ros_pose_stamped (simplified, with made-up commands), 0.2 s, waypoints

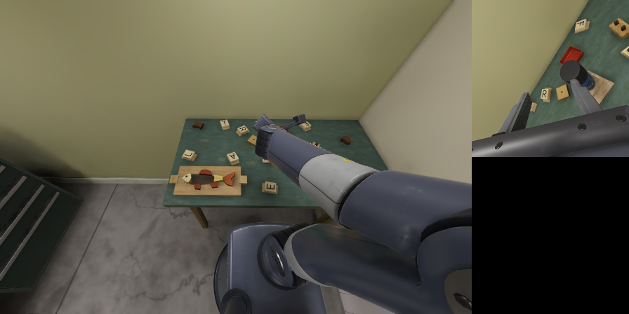R 445 20 255, 81 -21 -55, -50 -74 -45, 63. Base. Camera 13 153 673, 59 -1 -81, -1 -100 0
pose: {position: {x: 0.4450, y: 0.0205, z: 0.2546}, orientation: {x: -0.807, y: 0.355, z: -0.467, w: 0.074}}
gripper: {position: 0.0632}
base: {forward: 0.0000, left: 0.0000, turn_left: 0.000}

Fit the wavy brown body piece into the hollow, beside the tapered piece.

pose: {position: {x: 0.4632, y: -0.0383, z: 0.2652}, orientation: {x: -0.793, y: 0.360, z: -0.490, w: 0.042}}
